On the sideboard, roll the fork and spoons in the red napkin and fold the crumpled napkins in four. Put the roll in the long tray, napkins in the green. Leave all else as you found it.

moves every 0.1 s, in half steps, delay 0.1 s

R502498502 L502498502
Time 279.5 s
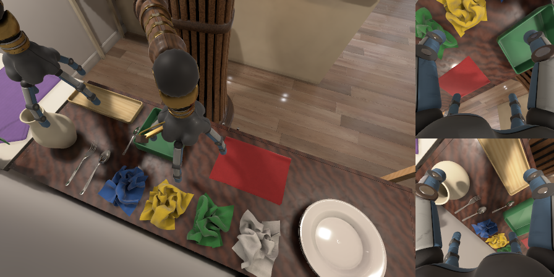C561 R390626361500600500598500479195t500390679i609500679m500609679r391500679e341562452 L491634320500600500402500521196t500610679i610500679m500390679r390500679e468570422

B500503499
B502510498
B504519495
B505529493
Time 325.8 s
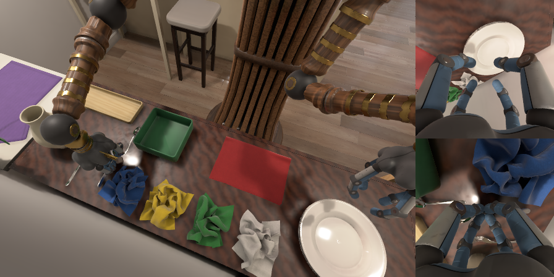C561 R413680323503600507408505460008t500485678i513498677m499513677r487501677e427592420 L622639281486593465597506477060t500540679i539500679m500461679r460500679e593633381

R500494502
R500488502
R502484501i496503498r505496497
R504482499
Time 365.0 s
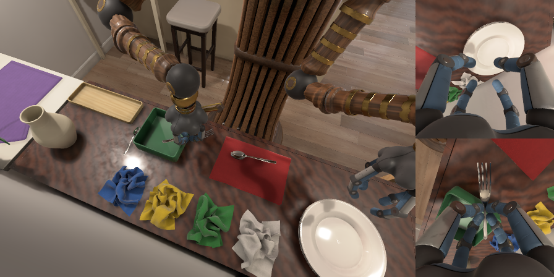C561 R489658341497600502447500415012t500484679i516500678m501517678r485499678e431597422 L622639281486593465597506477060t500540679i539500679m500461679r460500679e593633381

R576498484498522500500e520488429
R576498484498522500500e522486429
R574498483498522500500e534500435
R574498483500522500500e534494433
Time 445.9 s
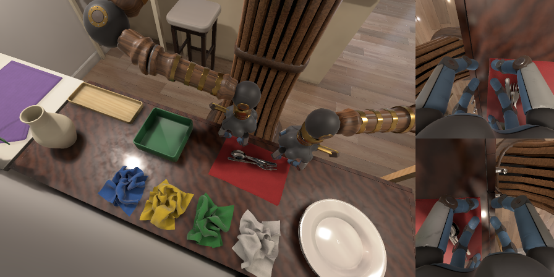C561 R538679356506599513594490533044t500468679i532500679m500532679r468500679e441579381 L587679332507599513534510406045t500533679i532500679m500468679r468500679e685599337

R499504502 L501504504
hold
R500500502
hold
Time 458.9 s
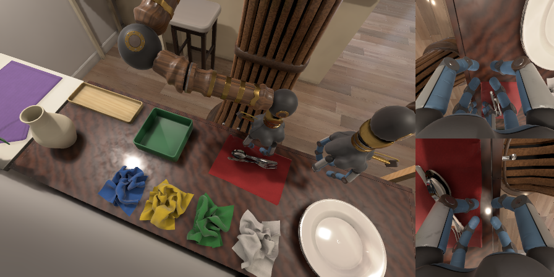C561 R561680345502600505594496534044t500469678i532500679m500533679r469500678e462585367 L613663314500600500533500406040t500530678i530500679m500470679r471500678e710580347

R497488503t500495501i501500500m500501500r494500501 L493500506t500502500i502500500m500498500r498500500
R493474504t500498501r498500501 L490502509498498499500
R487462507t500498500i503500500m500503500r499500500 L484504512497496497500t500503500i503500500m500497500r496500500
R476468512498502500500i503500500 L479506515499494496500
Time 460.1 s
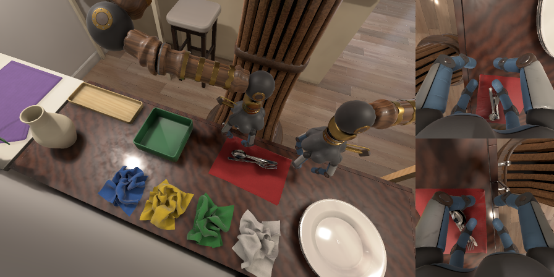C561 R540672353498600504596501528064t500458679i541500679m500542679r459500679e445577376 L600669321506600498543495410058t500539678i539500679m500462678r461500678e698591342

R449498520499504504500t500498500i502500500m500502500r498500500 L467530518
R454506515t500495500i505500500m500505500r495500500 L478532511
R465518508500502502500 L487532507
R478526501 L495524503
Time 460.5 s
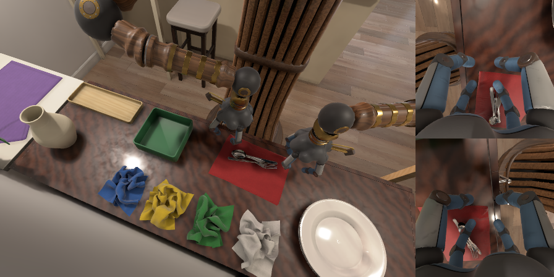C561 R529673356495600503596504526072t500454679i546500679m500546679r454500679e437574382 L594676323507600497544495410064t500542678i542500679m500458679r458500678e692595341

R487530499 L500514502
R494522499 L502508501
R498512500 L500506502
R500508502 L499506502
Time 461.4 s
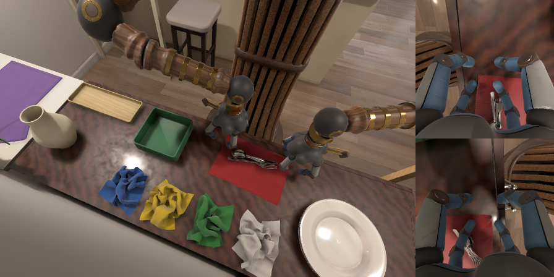C561 R526680355495600503596504526076t500452679i548500679m500548679r453500679e437576384 L594680323507600497544495410064t500542678i542500679m500458679r458500678e691597341

Lr500500501
hold
Rt500502500i498500500m500498500r501500500 Lt500499500i499500500m500501500r501500500
R500502500t500504499i495500499m500494499r505500499 L498500500i497500499m500503499r502500499
R500502498t500508498i489500497m500489497r511500497 Lt500495498i491500497m500508497r508500497
R500500498t500512496i484500495m500484495r516500495 L496500501t500501500i501500500m500499500r499500500
R501500498t500509497i488500496m500488496r512500496 Lt500498500i497500500m500503500r503500500
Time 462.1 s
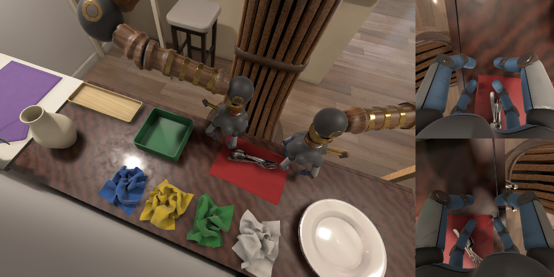C561 R526681355495600503596504526062t500458678i540500677m500540677r460500677e437577384 L594680323507600497544495410057t500539677i537500677m500463677r462500677e691597341

R501500498t500508498i490500497m500489497r510500497 L496498501t500501502i502500502m500498502r498500502
R501498498t500497503i507500504m500507504r494500504 L496498501t500497501i498500501m500502501r502500501
R500498498t500496502i505500503m500505503r495500503 L496500501t500499501i501500501m500499501r499500501
R500500498t500496503i506500504m500507504r493500504 L496500499t500496499i495500499m500505499r504500499
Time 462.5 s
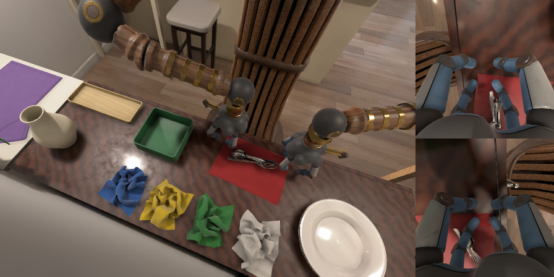C561 R527680354494600503596504526050t500464677i534500676m500533676r466500676e438577384 L593680323507600497544495410057t500538679i538500679m500462679r463500678e691597341

R501500496t500500501i500500501m500500501r499500501 L496500499t500493497i489500496m500511496r510500497e492508502
Rt500504499i494500498m500494498r505500499 L496500501t500492497i488500496m500512496r511500497
R501500498t500503500i499500500m500499500r501500501 L496498501t500491497i486500495m500513495r513500495
R501500498t500503499i497500499m500497499r502500500 L496498501500500500500t500500502i502500503m500497503r497500503
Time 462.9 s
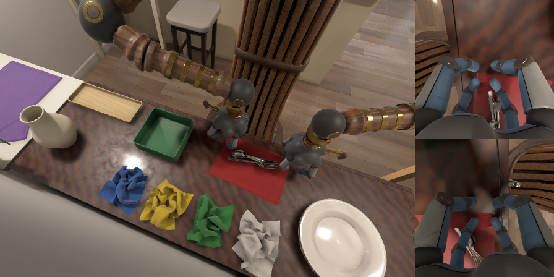C561 R527681353494600503596505526049t500464678i534500677m500533677r466500677e438577383 L592681322507600497544495410039t500531676i528500675m500472675r472500676e690598341

R500498498t500499501i502500502m500502502r498500502 L496500501t500505503i507500504m500492504
R500498498t500503501i498500502m500498502r502500502 L496500501t500502501i503500502m500497502r498500502
R501500498i498500501 L496498501t500500501i501500501m500499502r499500501
R501500498t500504500i495500500m500496500r504500500 L496498501t500499500i499500500m500501500r501500500
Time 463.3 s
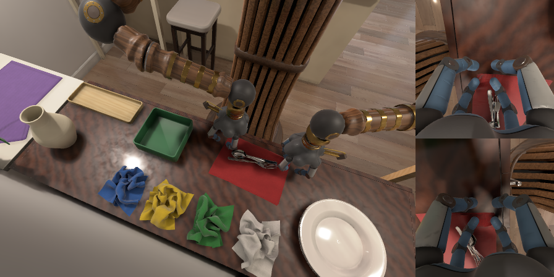C561 R527680352494600503596504526047t500466679i534500679m500533679r468500678e438577383 L592681322507600498544495410043t500532678i530500678m500470678r471500678e689599341

R500502498i497500499 Lt500496499i494500498m500506498r506500498
R499502496t500505498i492500497m499492497r507500497 L496500501t500496501i497500501m500503501r503500501
R501500498t500504500i496500500m499497500r503500500 L496500499t500497501i498500501m500502501r502500501
R501500498t500502499i497500499m500497499r502500499 L496498499t500497501i498500502m500502502r501500502
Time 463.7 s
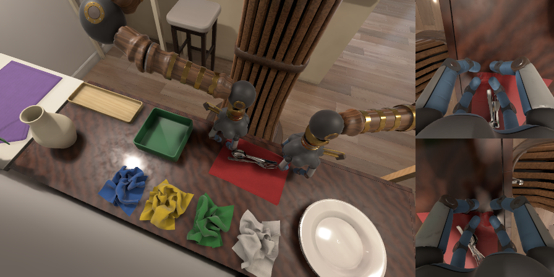C561 R527681351495600503596504526039t500470678i529500678m500528678r472500678e439577382 L591681322507600498544495410036t500528678i526500677m500473677r474500677e688599340

R501500498t500499501i502500502m500501502r498500502 Lt500498499i497500499m499502499r501500500
R501500498t500503501i497500501m500497501r502500502 L496500501t500494497i492500496m499508497r507500497
Rt500503501 L496500501t500499500i499500500m499500500r499500500
R500500498t500505500i496500500r503500501 L496498501t500497499i495500498m500504498r504500498
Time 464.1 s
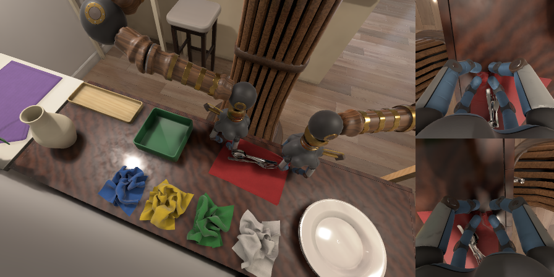C561 R528681350495600503597504526032t500473679i526500679m500525678r475500678e439577382 L590681321507600498544495410026t500524677i521500677m500478677r478500677e688599340

Rt500503499i495500498m500496499r503500499 L498498500t500494497i491500496m500509496r509500496
Rt500507497i490500496m500490496r509500496 Lt500500501i501500502m500499502r499500502
Rt500501499i498500499m500498499r502500499 Lt500501501i502500501m500498501r498500501
Rt500504498i495500497m500495497r506500497 Lt500497499i496500498m500504498r503500498
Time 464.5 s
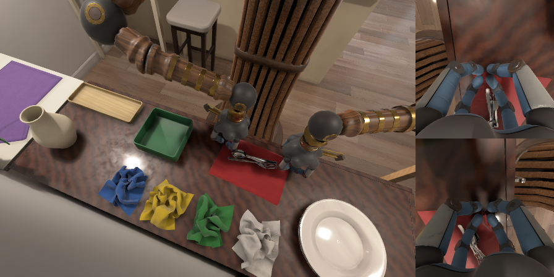C561 R528681349494600503597504526019t500480677i518500677m500518677r482500677e440577381 L590681321507600498544495410021t500521677i518500677m500481677r481500677e687599340

Rt500497502i505500503m500505503r495500503 Lt500501501i501500501m500499501r499500501
Rt500498502 Lt500498499i495500499m500505499r504500499
Ri505500503 Lt500495497i491500496m500509496r509500496
Lt500502501i505500502m500496502r496500502
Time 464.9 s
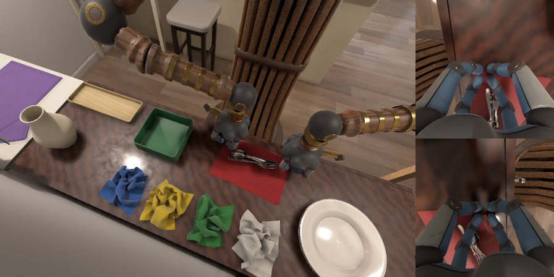C561 R528681349494600503596504526023t500478679i522500679m500521678r480500678e440577381 L590681321507600498544495410018t500520677i516500676m500483676r482500676e687599340

Rm499503500r497500501 Lt500504503
Rt500501500i499500500m499502500r498500501
R500504500 L499496502
Ri498500499r499500500 L499492502t500501500i503500501m500496501r497500501
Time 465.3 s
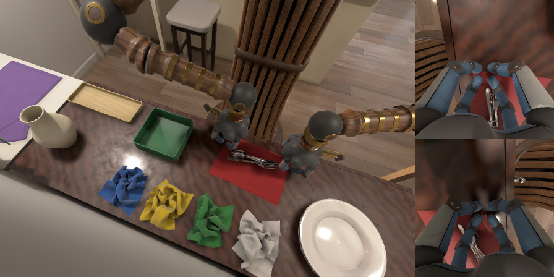C561 R528681349494600503597504526025t500478679i522500679m500522678r479500678e440577381 L590681321507600498544495410025t500523679i522500678m500479678r478500678e687599340

R500504498t500504498i493500497m500495498r504500498 L500488502t500501500
R501504498t500504500i496500500m500498501r502500501 L502488501t500504500i504500500m500496500r496500500
R501504498m500498502 L503490503t500503500
R500502498t500503501i498500501m500499502r501501502 L503494503t500504500i504500500m500497500r497500500
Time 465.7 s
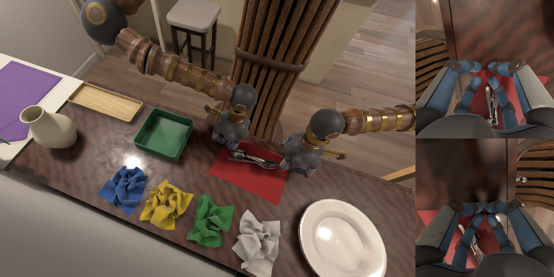C561 R528681349495600503596504526017t500482678i518500678m501518677r483499677e440577381 L590678321507600497544495410031t500525679i525500679m500475679r475500679e688598339

R500504498t500501500i499500500m499502501r497501502 L505496503t500503500i504500500m500497500r497500500
R499506496t500504498i494500497m499496498r503501499 L505498503t500504500i504500500m500496500r496500500
Rt500508496i488500494m498491495r508501496 L505498503t500504500i504500500m500496500r496500500
Rt500508496i488500494m498490495r509501496 L505498503i504500500m500496500r496500500
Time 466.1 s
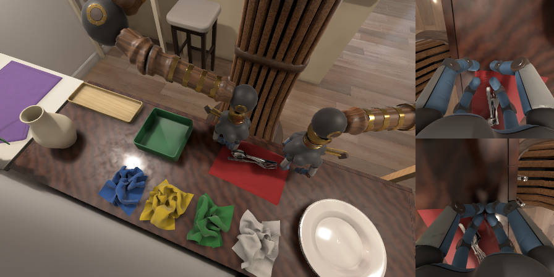C561 R528681348495600503596504526011t500485678i514500677m502515677r486499676e440577381 L591678321507600498544495410039t500530679i529500679m500471679r471500678e689598340

Rt500509495i486500492m499487493r512501493 L505498503t500504500i505500500m500495500r495500500
Rr512501493 L505498503t500504500
L505496503t500505500i505500500m500495500r495500500
L505496503m500496500
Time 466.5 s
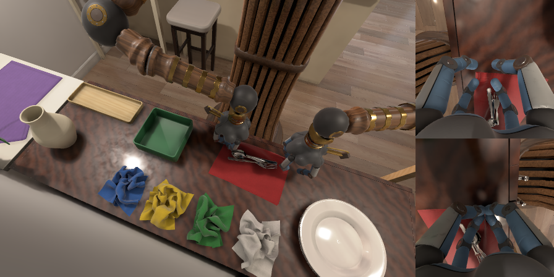C561 R528681348494600503596504526003t500490676i511500676m502512676r488499675e441577381 L593678322507600498544495410049t500535679i534500679m500466679r466500678e690597340

L505498503t500504500i505500500m500495500r495500500
L505498503t500504500i504500500m500496500r496500500
L505498503t500505500i505500500m500495500r495500500
L505500503
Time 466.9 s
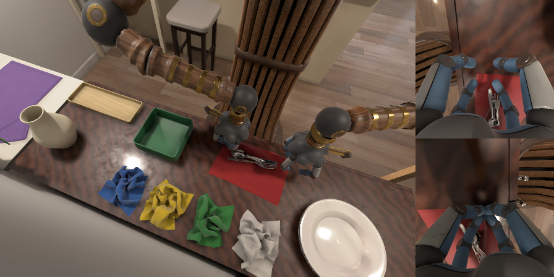C561 R529681348494600503596504526003t500490676i511500676m502512676r488499675e441577381 L594677322507600498544495410060t500540679i539500679m500461679r461500678e691597341

L505500503t500504500i505500500m500495500r495500500
L505500503t500504500i504500500m500496500r496500500
L503502503r496500500
L503506503i502500500m500498500
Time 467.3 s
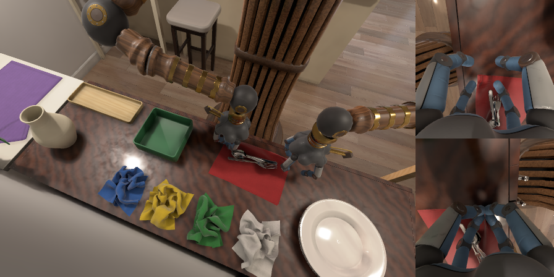C561 R528681348494600503596504526003t500490676i511500676m502512676r488499675e441577381 L595678322507600498544495410070t500545679i544500679m500456679r456500678e692596341

L503508503
L500508502
L499506502
R499502502 L499504502
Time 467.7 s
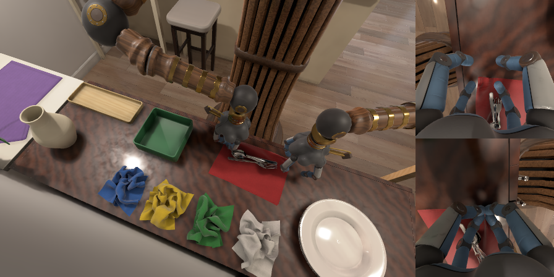C561 R529681348494600503596504526003t500490676i511500676m502512676r488499675e441577381 L595680322507600498544495410072t500546679i546500679m500454679r454500679e692596342

L499502502
L500502502
Lr500499501
hold
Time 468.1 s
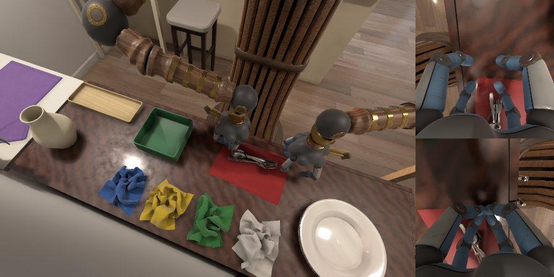C561 R528681348494600503596504526003t500490676i511500676m502512676r488499675e441577381 L595680322506600497544495410072t500546679i546500679m500454679r454500678e692597342

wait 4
Lr499499501
hold
Lt500499500
L499502502t500498500i498500500m500502500r502500500
L496502501t500494498i492500498m500508498r508500498
L496502501t500499500i499500500m501500500r500499500
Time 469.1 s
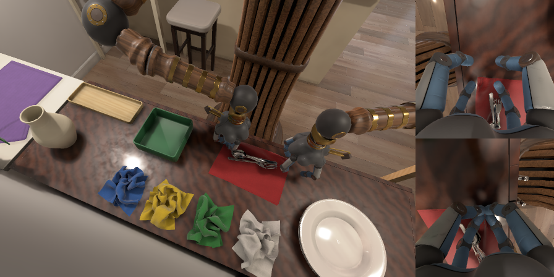C561 R528681348494600503596504526003t500490676i511500676m502512676r488499675e441577381 L595680322506600497544495410070t500544679i545500679m500455678r456500678e693596342

L496502501t500496499i495500499m500504499r505500499
L496500501t500500501i500500501m500500501r500500501
L496502499t500499500i497500500m500502500r501500501
L496502499t500496499i493500498m500507498r506500499
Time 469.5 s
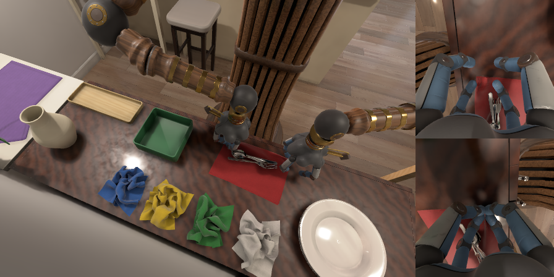C561 R528681348494600503596504526003t500490676i511500676m502512676r488499675e441577381 L594681322506600497544495410063t500541678i541500678m500459678r460500677e692597341

L496502501t500490497i486500495m500514496r512500496
L496502501m500512496
L496500501t500491497i489500496m500512496r511500496
L496498501t500504503i507500504m500494504r493500504
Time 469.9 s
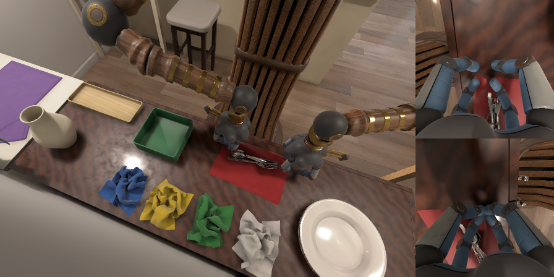C561 R528681348494600503596504526003t500490676i511500676m502512676r488499675e441577381 L594681321507600498544495410042t500532676i528500674m500471674r471500674e691597341

L494498501t500505503i508500504m500493504r492500504
L494500499t500501501i502500502m500498502r498500502
Lt500501501i503500502m500495502r496500502
L496500501t500498500i498500500m500500501r500500501
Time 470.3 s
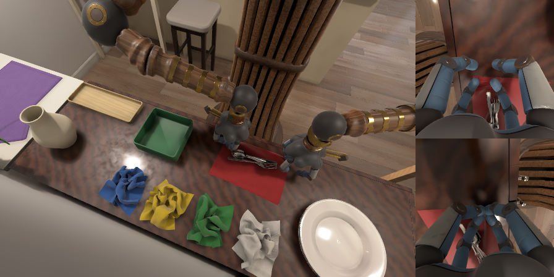C561 R528681348494600503596504526003t500490676i511500676m502512676r488499675e441577381 L593681321507600498544495410045t500534678i532500677m501469676r469500676e690598340

L496500501t500500501i501500501m499498502r497500502
L496502501t500496501i497500501m499500502r500500502
L496502499m499501502r500500502
L494502499t500495500i496500501m499501502r501500502
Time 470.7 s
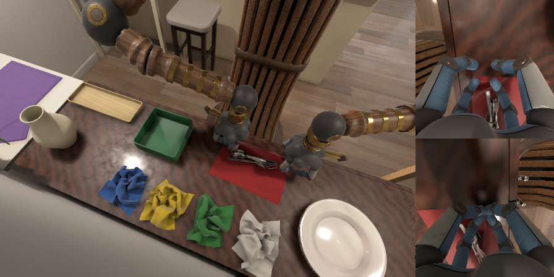C561 R528681348494600503596504526003t500490676i511500676m502512676r488499675e441577381 L592681321507600498544495410044t500533679i533500678m501470677r469500677e689598340

Lt500496499i495500500m499502501r502500501
L496504499t500495500i495500500m499502501r502500501
L496504499t500498499i497500498m499500500r500499500
L496504499t500495498i493500496m499505498r505500498
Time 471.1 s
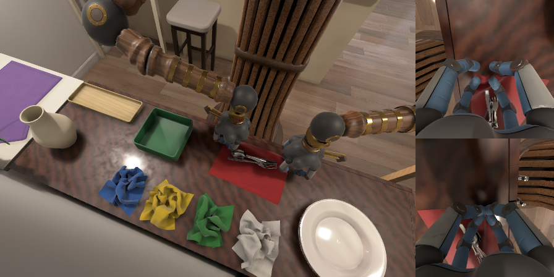C561 R528681348494600503596504526003t500490676i511500676m502512676r488499675e441577381 L591681320506600498544495410033t500527679i527500679m501474677r474500677e688598339

Lt500498500i497500500m499500501r500500501
L498502500i499500502m499500502r500500502
Lt500502501i503500502m499497502r497500502
Lt500495498i494500497m499505498r505500498
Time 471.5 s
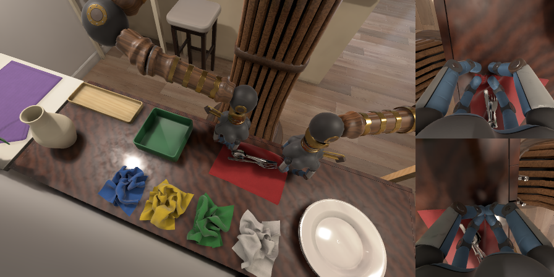C561 R528681348494600503596504526003t500490676i511500676m502512676r488499675e441577381 L590681320506600498544495410028t500524678i524500679m501477677r477500677e688598339

Lt500499500i499500500m499499502r499500502
Lt500497499i495500498m499502500r502500500
Lt500495498i490500496m499507497r507500497
Lt500502501i502500501m499496502r496500502
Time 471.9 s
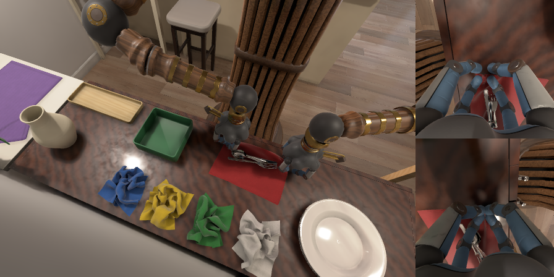C561 R528681348494600503596504526003t500490676i511500676m502512676r488499675e441577381 L590681320507600498544495410024t500522678i521500678m501479677r479500677e688598339

L499502502t500502501i504500502m500496502r496500502
L496500501t500499500i501500500m500500501r500500501
L496502499t500499501i500500502m500497503r497500503
L496502499t500500501i499500500m499498501r497500501e492508502
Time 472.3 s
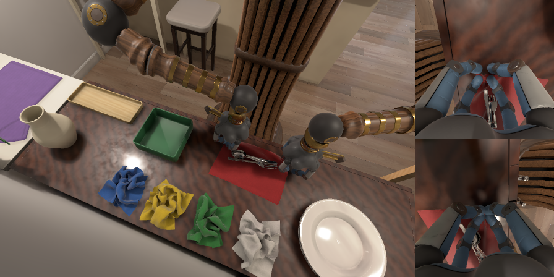C561 R528681348494600503596504526003t500490676i511500676m502512676r488499675e441577381 L590681320507600498544495410020t500521677i520500677m501481676r482500676e687598339

L496502501t500497499i495500498m499503499r502500499
L496502501t500496500i497500500m499500502r500500502
L494502499i498500502r499500503
Lt500497501i499500502m499499503r499500503
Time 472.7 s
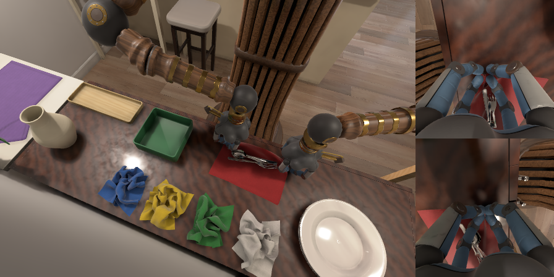C561 R528681348494600503596504526003t500490676i511500676m502512676r488499675e441577381 L589681319507600498544495410016t500518678i517500677m501483676r483500676e686599339

L496504501m498501502r500499502
Lt500497499i496500498m498501500r501499500
Lt500493497i489500495m498507497r507499497
L500504500t500490494i484500491m498513493r513499493
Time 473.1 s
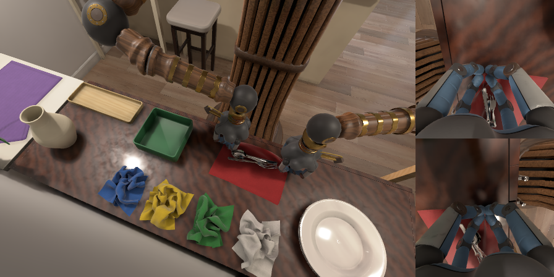C561 R528681348494600503596504526003t500490676i511500676m502512676r488499675e441577381 L589681319507600498544495410009t500515678i514500678m502486677r486501677e686600339

Lt500490494i485500491m499513493r512499493
Lt500502501i502500501m498497502r497499502
Lt500498499i496500498m498504498r503499498
Lt500493496i489500493m498510494r510499494
Lt500490495i486500492m498512493r512499493
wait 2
Lt500503502i505500503m498495503r494499503
Lt500499499i498500499m498501500r501499500
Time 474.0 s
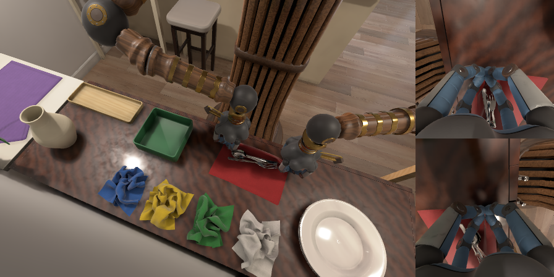C561 R528681348494600503596504526003t500490676i511500676m502512676r488499675e441577381 L589681319507600498544495410004t500511677i511500677m502488676r488501676e686600339

Lt500494497i491500495m498508496r508499496
Lt500501501i502500502m499498503r498499503
Lt500500501i499500500m499499501r498499501
Lt500495497i493500496m498506497r505499497
Lt500499500i499500501m499501502r501499502
Lt500498499i497500499m499501500r501499500
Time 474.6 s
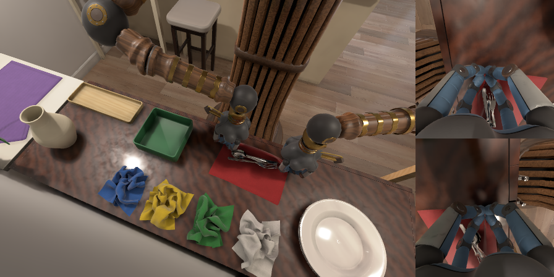C561 R528681348494600503596504526003t500490676i511500676m502512676r488499675e441577381 L589681319507600498544495410006t500513679i512500678m501487677r487501677e686599339

Lt500494497i491500495m499507496r506499497
Lt500499500i500499500m498500501r500499501
Lt500497498i495499498m498503499r502499499
Lt500494496i491500495m498508496r507499496
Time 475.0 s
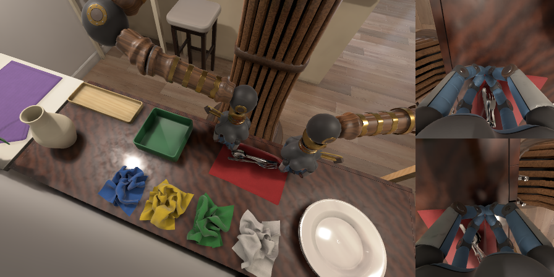C561 R528681348495600503596504526003t500490676i511500676m502512676r488499675e441577381 L588681319507600498544495410004t500512678i511500678m502488677r488501677e686600339

Lt500495500i495499500m498497501r502499501
Lt500496501r497498502
Lt500495500i496500500
Lt500493499i493501501
Lt500492500i492501501
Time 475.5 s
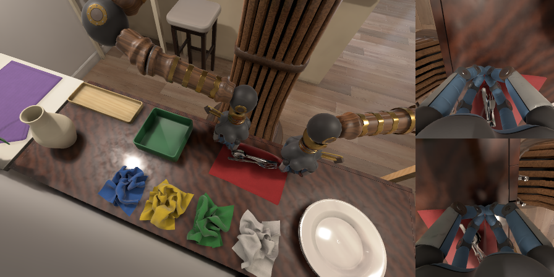C561 R528681348494600503596504526003t500490676i511500676m502512676r488499675e441577381 L589681319507600497544495410006t500511680i510499680m500486678r487500678e686599339

Lt500491499i492501499
Lt500489494i488501495m501509497r509501497
Lt500485490i480502489m501516492r516501492
Lt500482488i474503486m501521489r520501489
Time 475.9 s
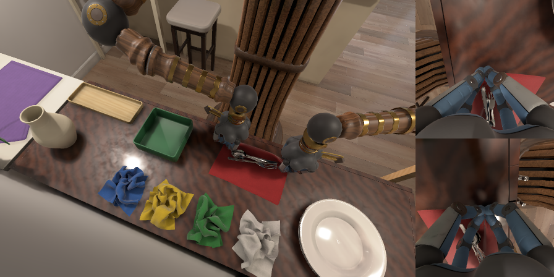C561 R528681348495600503596504526003t500490676i511500676m502512676r488499675e441577381 L589680319507600497544494410005t500509683i508497683m499484679r486499679e686599338

Lm501520488
hold
hold
L499508502
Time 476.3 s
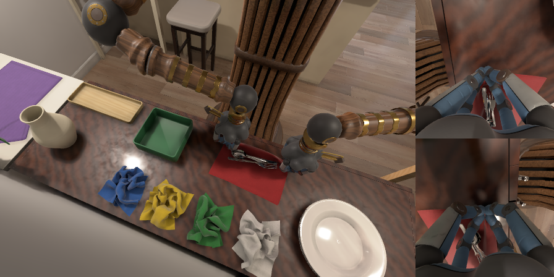C561 R528681348494600503596504526003t500490676i511500676m502512675r488499675e441577381 L589680319507600498544495410004t500509682i507498682m500486679r488501678e686599338

R499498502
R499496502 L499504502
R500492502 L499500502
R500488502 L499494502m500519489
R499486502 L499488502
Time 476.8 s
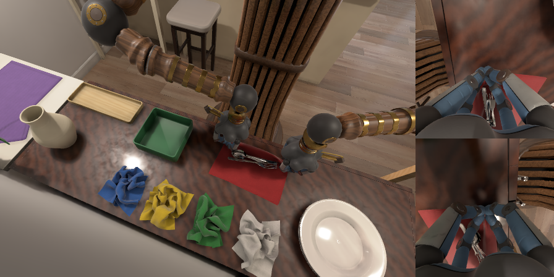C561 R528681348494600503596504526003t500490676i510500676m502512676r488499676e440577381 L589680319507600498544495410004t500509682i507498682m500486679r488501678e686599338

R499486502 L500486502
R500486502 L500486502
R500488502 L500488502
R499492502 L499490502
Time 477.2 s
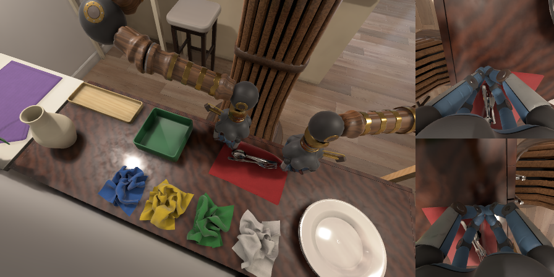C561 R528678348494600503597505526003t500490676i510500676m502512676r488499676e440576380 L589678319507600498544495410004t500509682i507498682m500486679r488501678e686599338

R499494502 L499492502
hold
hold
hold
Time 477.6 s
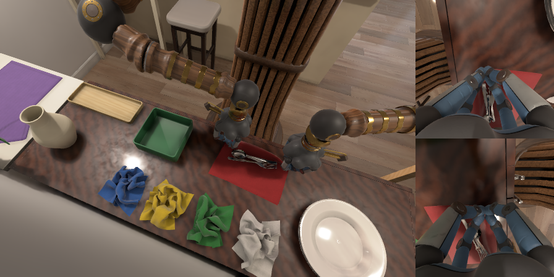C561 R528676348494600503596505526003t500490676i510500676m502512676r488499676e439575380 L589676319507600498544495410004t500509682i507498682m500486679r488501678e686598338

R500498500 L499498502502500500500
R498496500502500500500 L498496500
R497492497504500499500 L497492497504500499500
R497490495506500499500 L497488495505500497500
R496488493507500496500 L496488493507500496500
